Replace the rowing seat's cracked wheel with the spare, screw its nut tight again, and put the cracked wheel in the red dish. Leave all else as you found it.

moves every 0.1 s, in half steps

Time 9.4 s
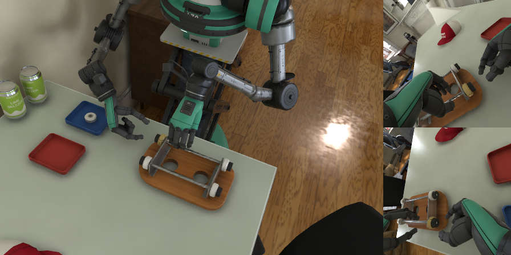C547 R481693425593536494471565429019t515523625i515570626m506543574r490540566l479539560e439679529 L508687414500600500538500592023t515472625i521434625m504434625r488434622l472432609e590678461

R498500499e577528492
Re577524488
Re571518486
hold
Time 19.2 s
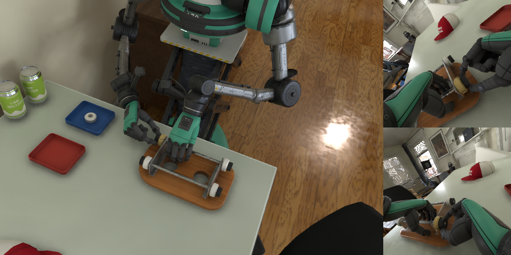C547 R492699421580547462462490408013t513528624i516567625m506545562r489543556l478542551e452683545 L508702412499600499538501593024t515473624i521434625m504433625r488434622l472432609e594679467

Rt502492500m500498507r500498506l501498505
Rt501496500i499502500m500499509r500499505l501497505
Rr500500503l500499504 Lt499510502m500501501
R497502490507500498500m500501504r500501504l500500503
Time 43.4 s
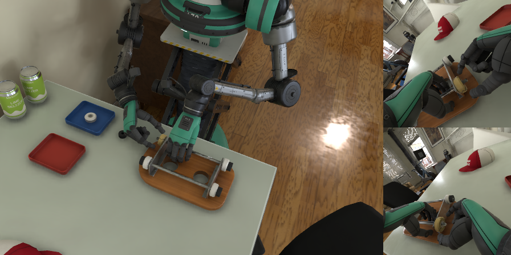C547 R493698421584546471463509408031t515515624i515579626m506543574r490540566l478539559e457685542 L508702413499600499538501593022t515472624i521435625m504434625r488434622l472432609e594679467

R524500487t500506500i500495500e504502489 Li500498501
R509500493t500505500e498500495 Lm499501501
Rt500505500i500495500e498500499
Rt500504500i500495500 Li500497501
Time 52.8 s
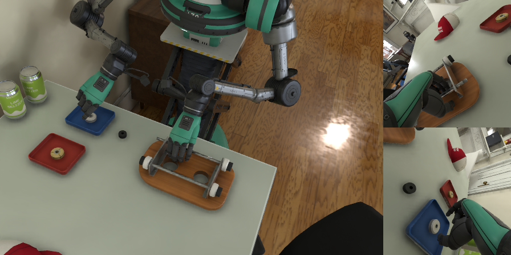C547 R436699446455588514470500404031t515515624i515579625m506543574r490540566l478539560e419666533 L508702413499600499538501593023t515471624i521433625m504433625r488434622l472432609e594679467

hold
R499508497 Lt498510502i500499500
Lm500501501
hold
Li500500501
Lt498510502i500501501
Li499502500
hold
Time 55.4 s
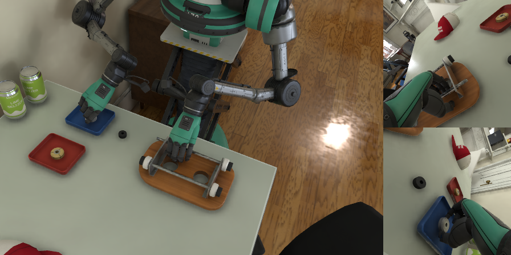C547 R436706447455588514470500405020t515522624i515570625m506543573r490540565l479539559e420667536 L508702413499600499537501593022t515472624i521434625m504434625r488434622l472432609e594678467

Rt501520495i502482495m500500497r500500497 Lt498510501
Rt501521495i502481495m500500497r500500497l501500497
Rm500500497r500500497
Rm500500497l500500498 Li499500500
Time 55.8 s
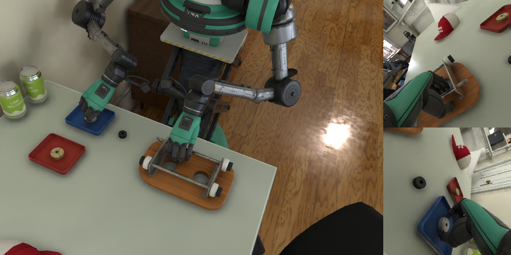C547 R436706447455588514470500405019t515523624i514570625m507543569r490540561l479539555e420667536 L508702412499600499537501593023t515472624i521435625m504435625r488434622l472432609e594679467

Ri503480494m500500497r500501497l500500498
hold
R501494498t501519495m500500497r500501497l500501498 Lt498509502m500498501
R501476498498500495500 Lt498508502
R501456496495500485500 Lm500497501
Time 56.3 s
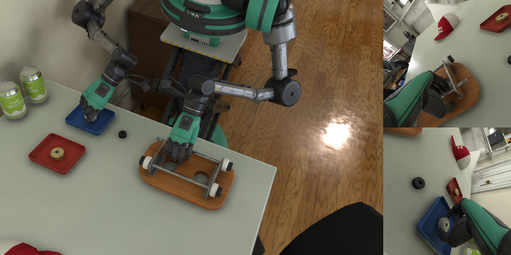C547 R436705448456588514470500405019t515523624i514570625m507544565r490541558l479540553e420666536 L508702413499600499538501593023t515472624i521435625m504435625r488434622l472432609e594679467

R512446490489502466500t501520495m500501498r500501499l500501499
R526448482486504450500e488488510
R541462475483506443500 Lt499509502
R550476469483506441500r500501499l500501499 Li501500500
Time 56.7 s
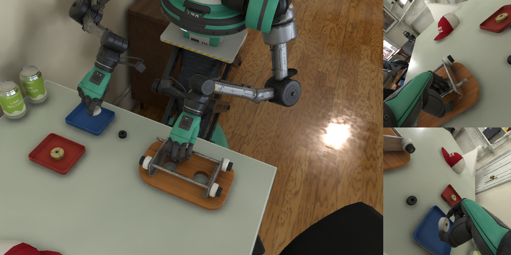C547 R442695444485599505468500405019t515523624i514570625m507544563r490542557l478541552e418664538 L508702413499600499538501593022t515471624i521434625m504434625r488434622l472432609e594679467

R557490467481504440500
R557498467481504440500 Li501501500
R557504467481506440500 Li500501500
R555506467481506442500
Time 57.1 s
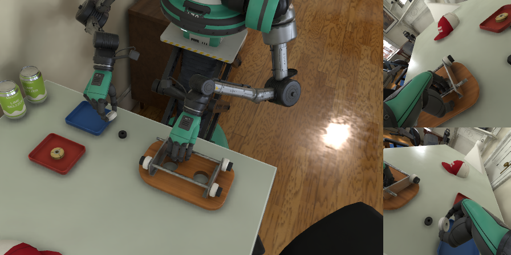C547 R456693438526596493465503406019t515523624i514570625m507544563r490543556l478542551e423669541 L508702413499600499538501593022t515471624i521434625m504434625r488434622l472432609e594679467

R555508467481504442500
R557510467481504442500
R559512468481506440500
R559514468481506440500 Lt499510502
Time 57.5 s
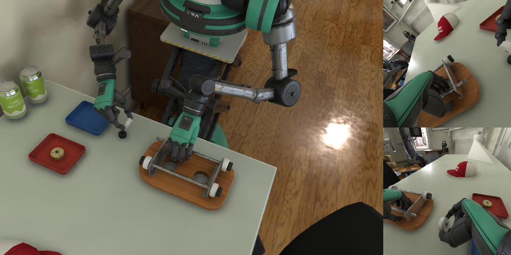C547 R469694431561576480463505407019t515523624i514570625m507544563r490543556l478542551e431674545 L508702413499600499538501593022t515471624i521434625m504434625r488434622l472432609e594679467

R559516468481506442500
R557516467483504449500 Lm499499501
R555514473489502466500
R548510475495502483500
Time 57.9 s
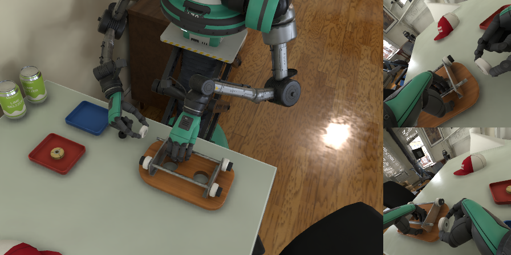C547 R481696425582549471462508408019t515523624i514570625m507544563r490543556l478542551e440679546 L508702413499600499538501593022t515471624i521434625m504434625r488434622l472432609e594679467

R539508480
R528508487 Lt500510502m500498501
R515504493
hold
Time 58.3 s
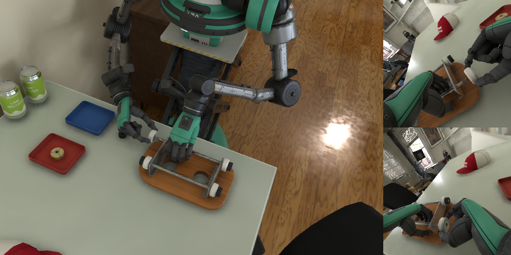C547 R487697423583547470462508408019t515523624i514570625m507544563r490543556l478542551e444681543 L508702413499600500538501593022t515471624i521434625m504434625r488434622l472432609e594679467

hold
R499502497t500520495m500501500 Lm501498501
hold
Lt500511502
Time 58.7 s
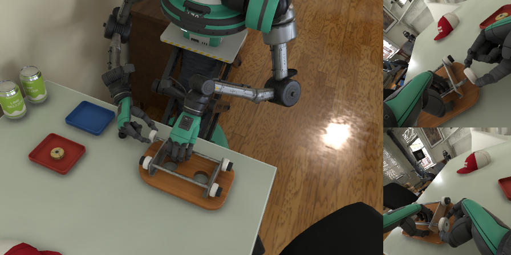C547 R487697423583547470462508408019t514523624i514570625m507545563r490543556l478542551e444681543 L508702413499600500538501593022t515471624i521434625m504434625r488434622l472432609e594679467

Li499500500
R499504497
R500506500
R503506499
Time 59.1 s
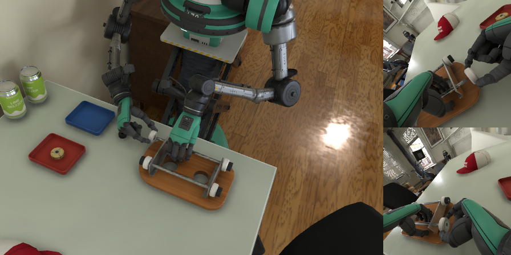C547 R487697423583547470462508408020t514523624i514570625m507545563r490543556l478542551e444681543 L508702413499600500538501593022t515471624i520435625m504434625r488434622l472432609e594679467

R503504497 Lm500498501
R505502493
R507502494 Lm499498501
R507502494 Li501499501
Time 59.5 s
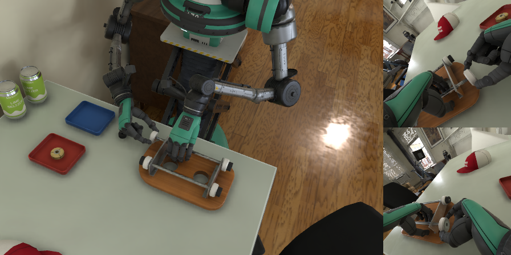C547 R488697423583547470462508408020t514523624i514570625m507545563r490543556l478542551e445681543 L508702413499600500538501593022t515471624i520435625m504434625r488434622l472432609e594679467

R507502494
R508502495 Lt499511501
R511502493 Lt499511501
R511502493 Li501498500
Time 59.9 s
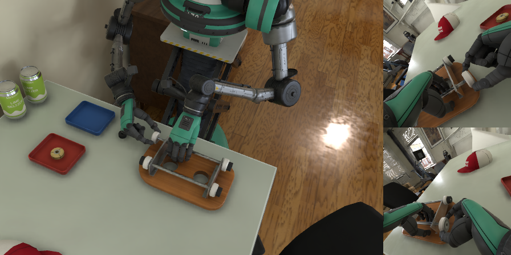C547 R490697422583547470462508408020t513523624i514570625m507545563r490543556l478542551e446682542 L508702412499600499537501593022t516472624i521436626m504434625r488434622l472432609e594679467

R511502493 Lm500498501
R511502493
R511502493
R512502491
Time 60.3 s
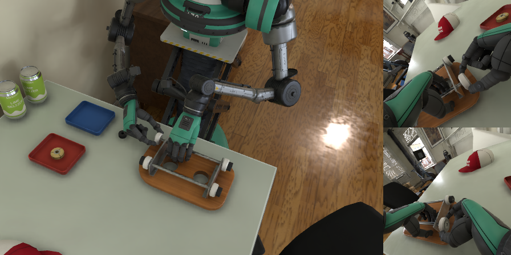C547 R492697421583547470462508408020t513523624i514570625m507545563r490543556l478542551e448683541 L508702412499600499537501593023t516472624i521435625m504434625r488434622l472432609e594679467

R511502493502500501500 Lt498510502i500497501
R509502493t503520495
R508502495
R507502494 Lt498509502
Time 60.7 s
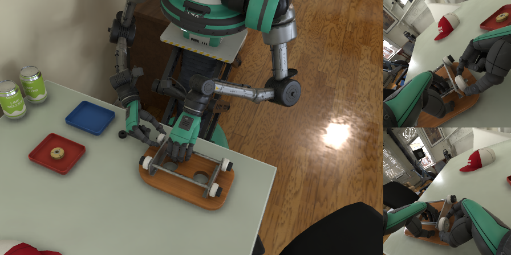C547 R494697420583547470462509408020t515523624i514570625m507545563r490543556l478542551e450683540 L508702413499600499537501593023t515472624i521435625m504434625r488434622l472432609e594679467

R504502495
R504502495
Li500497500m501499501
hold
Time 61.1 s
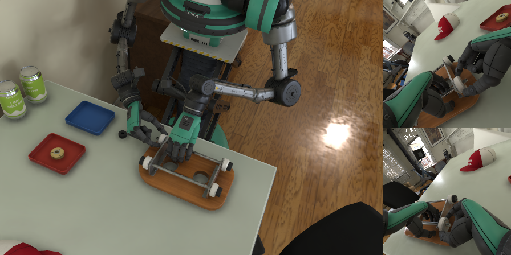C547 R495697420583547470462509408020t515523624i514570625m507545563r490543556l478542551e450683540 L508702413499600499537501593022t515472624i521435625m504434625r488434622l472432609e594679467

R499502497 Li500497501
hold
Rt500513497i502487497
Rt500503500i501497500 Lt497509502
Rt500499500i500501500
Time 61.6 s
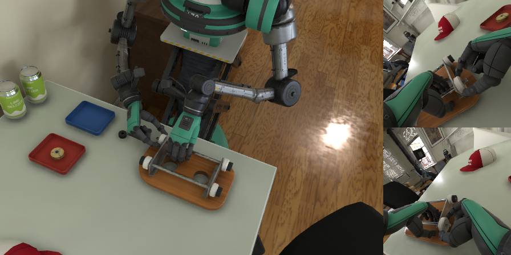C547 R495697420583547470462509408021t515522624i515570625m507545563r490543556l478542551e450683540 L508702413499600499537501593023t515472624i521434626m504434625r488434622l472432609e594679467

Rt500499500i500501500 Li500498500m500499501
Rt500498500i500502500
Rt500498500i500502500
Rt500494500i500506500m500499503r500499502l500499501
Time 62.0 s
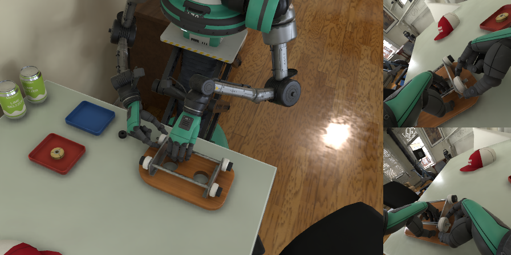C547 R495697420583547470462509408024t515520625i515573625m507545563r490543556l478542551e450683540 L508702413499600499537501593023t515471624i521433625m504434625r488434622l472432609e594679467

Rm500499506r500497503l501497503 Li499500500
Rm500500506r500498506l500499504 Lt497510501m499499500
Rm500500506r500499504l501499503
Rm500499505r500500503l500501504 Li500501500
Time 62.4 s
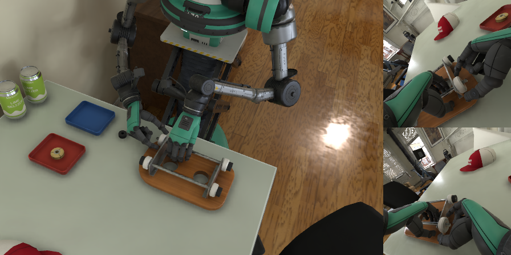C547 R495697420583547470462509408031t515515625i515578625m507545570r490540561l478540555e450683540 L508702413499600499538501593023t515472624i520433625m504434625r488434622l472432609e594679467

Rm500499504r500500502l501499504 Lm500499501
R498502499r500500502l501499504 Li501501501
R489502500r500500502
R479502505r500500502l500500501 Lt498509502
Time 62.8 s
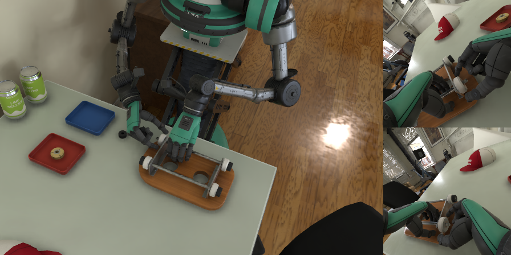C547 R494698420583547470462509408031t515515625i515578625m507544574r490540564l479539559e450683540 L508702412499600499537502593023t515473624i520434626m504435625r488434622l472432609e594679467

R466500511r500500502 Li501501500
R460500515499498502500 Lm500498501
R458496515500496506500
R464492512501492515500t500504500i500496500
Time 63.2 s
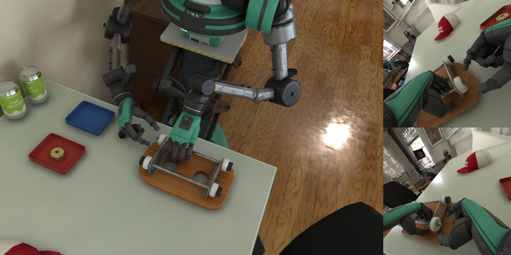C547 R487697423582549471463508407031t515515625i515578625m507544574r490540566l479539560e444681543 L508702413499600499537501593023t515472624i521434626m504434626r488434622l472432609e594679467

R469490510499486532500i501496500
R476492506497480548500t500501500i500499500
R479490505499478555500t500502500i500498500 Lt498509501
R481492506498478557500t501510498i501490498m500500499r500500499l500500499 Li500501499
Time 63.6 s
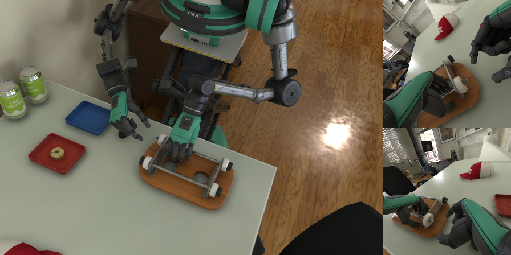C547 R481696426568570479474497404027t515517625i515575625m507544574r490540566l479539560e435677541 L508702412499600499537501593023t515472624i521434626m504434626r488434622l472432609e594679467

R481494506498476557500t500502500i500499500m500500501r499500500l501500500
R480496508499476555500l500500501 Lt498508502
R480498508499476555500r500500501l500500501 Lm501499501
R482500508499476555500 Li500499501
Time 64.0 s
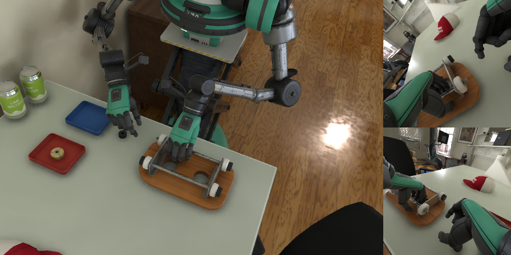C547 R475695428539591487493489401024t515520624i515574625m507544575r490540566l479539560e428673535 L508702413499600499537501593022t515472624i521435625m504434625r488434622l472432609e594679467

R483500506496476556500
R483502506497478554500
R484504509499478555500
R484506509499478555500
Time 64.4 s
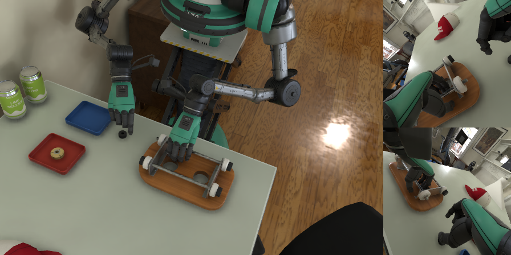C547 R470696430504599489514488402024t515520625i515574625m507544575r490540566l479539560e423670531 L508702413499600499537501593022t515471624i521435625m505434625r488434622l472432609e594679467

R484510509499476555500
R485514507497476554500 Lm499499501
R486520508497478554500
R489524507499480549500
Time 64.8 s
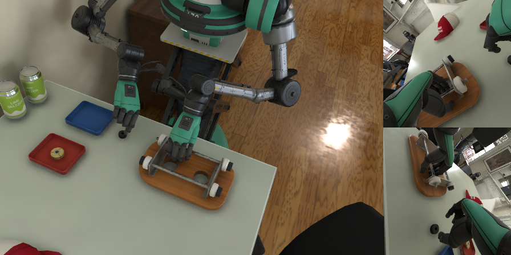C547 R466698432468594485533496406024t515519625i515574625m507544575r490540566l479539560e421668528 L508702413499600499538501593022t515471624i521435625m504434625r488434622l472432609e594679467

R493532502500488530500 Lm500499500
R496532499500496513500
R499522497 Lt499510501i500498499
R501508498
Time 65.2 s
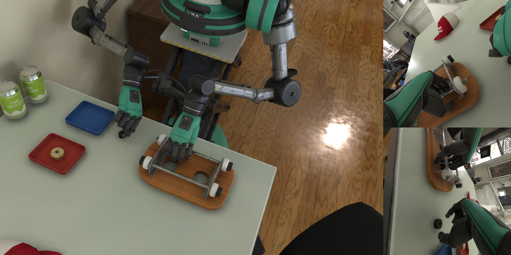C547 R464703433456588482538500408024t515519625i515574625m507544575r490540566l479539560e422668528 L508702413499600500538501593022t515471624i521435625m504434625r488434622l472432609e594679467

Li500499500
Lm500500501
hold
Li500500501
Lt499509502
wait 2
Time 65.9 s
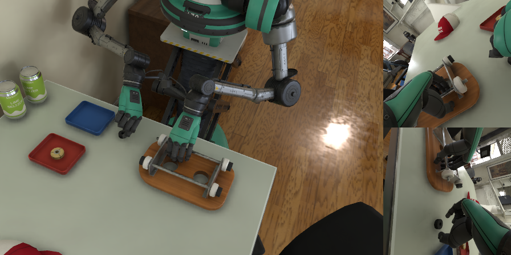C547 R464703433457588482538500408024t515519625i515574625m507544575r490540566l479539560e422668528 L508702413499600499538501593023t515472624i521435625m504435625r488434622l472432609e594679467

R499508497
R498518495
R498524495500498500500 Lt500508502
R499522497
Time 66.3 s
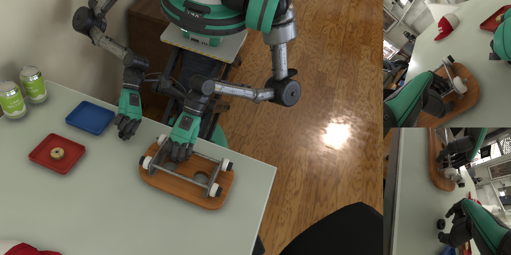C547 R464706433457588482539500408024t515519625i515574625m507544575r490540566l479539560e422668529 L508702413499600499538501593023t515472624i521434625m504434625r488434622l472432609e594679467

R501516498
Lt500508502
hold
Rt500503500i500499500
Rt500507500i500495500
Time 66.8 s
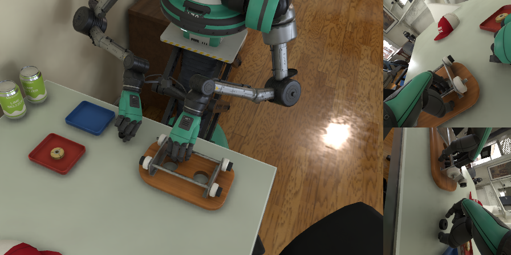C547 R464708433457588482539500408024t515520625i515574625m507544575r490540566l479539560e422669529 L508702413499600499538501593022t515471624i521434626m504434625r488434622l472432609e594679467

hold
Rt500505500i500495500
Rt500505500i500495500
Rt500505500i500495500
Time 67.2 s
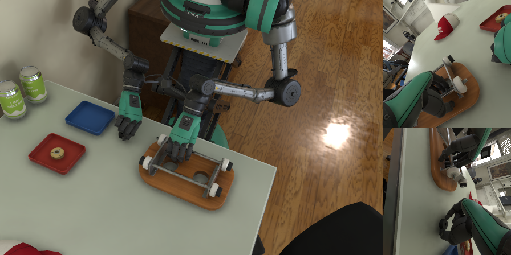C547 R464708433457588482539500408013t515527625i515567626m507544575r490540566l479539560e422669529 L508702413499600499538501593022t515471624i521434626m504434625r488434622l472432609e594679467

Rt500505500i500495500
Rt501504499i501495499m500500499l500500499
R499502497t501511496i502488496m500500497r500500498l500500498 Lt500509502
Rt502518493i503481493r500500497l501500497
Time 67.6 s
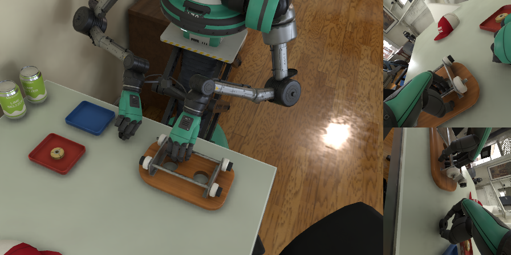C547 R464708433457588481539500408010t515529624i515565625m507544573r490540566l478539559e422669529 L508702413499600499538501593022t515471624i521434626m504434625r488434622l472432609e594679467

Rt502520493i503481493m500500497r500500497
Rm500500497r500500497l501501497 Lm499500501
Rm500500497r500500497 Li499500500
Rm500500497r500500497l500500498
Rm500500497r500500497l500500498 L505532504t501509502
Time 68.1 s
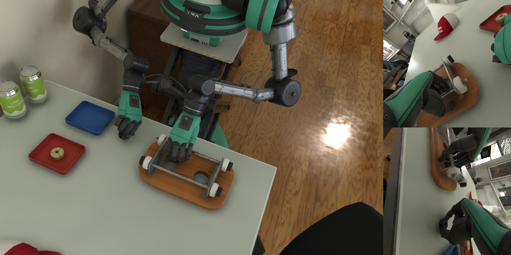C547 R464708433457588482539500408009t515530624i516564625m507544568r490540560l479540555e422669529 L508702413499600499538501593022t515471624i520434626m503435626r488434622l472432609e594679467

hold
R499496497501500498500m500500497r500501497l500501498
R499478497501502492500 Li501500499m500499500
R497464497501506481500m500500497l500501498 Lt501510501
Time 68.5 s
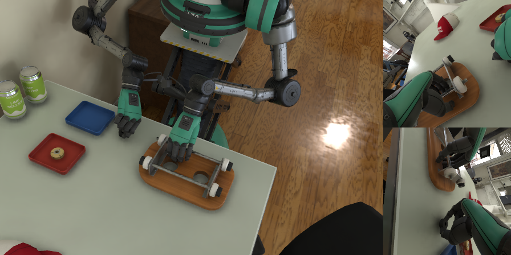C547 R464705433460590482538498408009t515530624i516564625m507544565r490541557l479540552e422668529 L508702413499600500538501593022t515471625i521435625m503434625r488434622l472432609e594679467

R495460496500512464500m500501498r499501499 Li501500500m501499500
R495464496500518449500 L505532504501500498500
R498466495499520440500e480482531
R500470494497520437500r500502499l500501499
